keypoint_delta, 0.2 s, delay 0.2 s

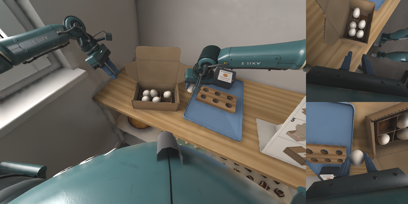R 199 386 421, 6 94 34, -99 1 16, 40. L -178 318 438, 47 88 -3, -7 0 -100, 30. Base. Head 6 50. Camera 1356, 0 77 64, 100 0 0

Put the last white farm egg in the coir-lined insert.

R397509489490501505498500497 L500500500 B500500500
